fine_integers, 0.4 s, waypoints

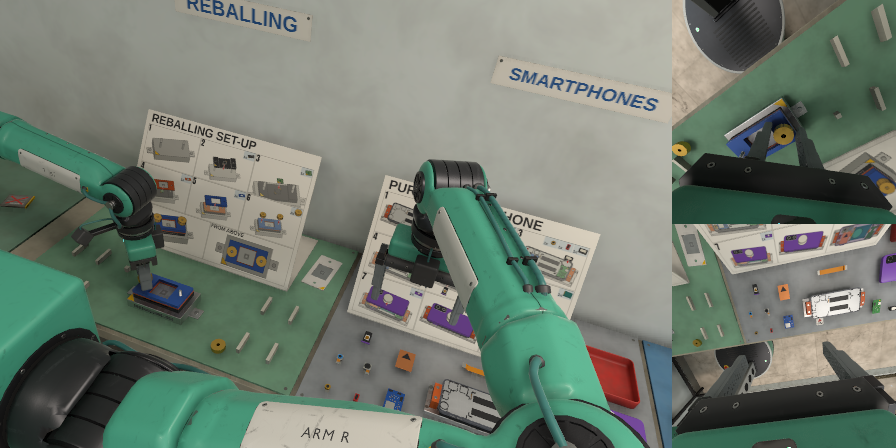R 416 -489 256, 0 0 -100, 0 -100 0, 110. L 449 38 60, 0 0 -100, 69 72 0, 35. Base. Camera -125 -486 793, 76 19 -61, 32 -94 11
41637,-48863,25640,-31400,6,27,11000,44941,3769,5952,-11713,-29112,-32,3544,0,0,0

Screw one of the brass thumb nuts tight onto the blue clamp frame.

41659,-48882,25620,-31408,7,14,11000,44946,3679,5910,3072,-31273,-98,3544,-11,3,1
